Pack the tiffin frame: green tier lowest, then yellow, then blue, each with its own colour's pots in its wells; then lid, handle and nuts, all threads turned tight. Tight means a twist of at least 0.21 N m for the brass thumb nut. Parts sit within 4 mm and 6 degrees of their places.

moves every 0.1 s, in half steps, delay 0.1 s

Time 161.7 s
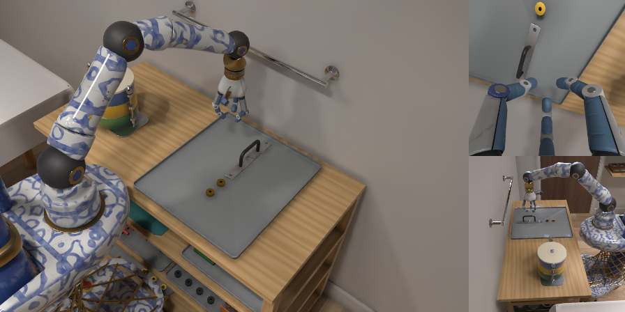C545 R515735526499600499428500570037t500473647i523513647m478513647e448652490

R555586477501486498500
R525586491501490498500
R508562497
R500534500
R497514501
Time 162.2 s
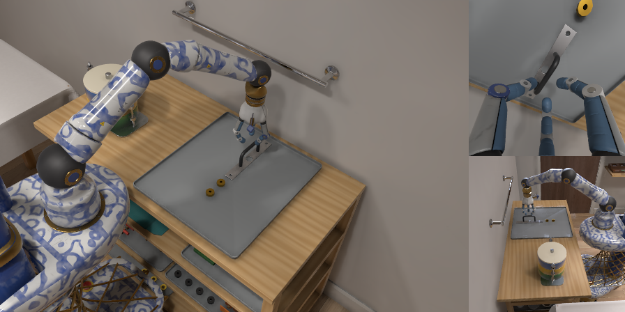C545 R525754521499600500422499563037t500473647i523513647m478513647e457661491

hold
hold
hold
hold
R500510500
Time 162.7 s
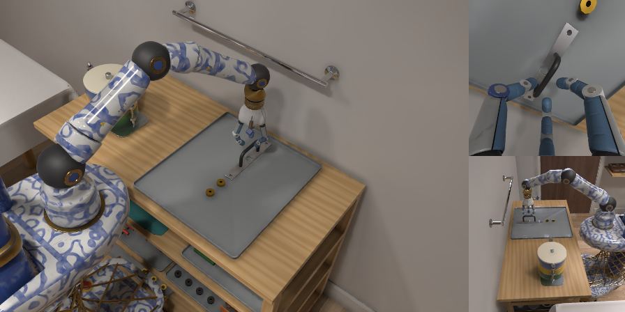C545 R525754521499600500422500563037t500473647i523513647m478513647e457661491

R499522502
R499526502
R499522502500502500500
R498514499
hold
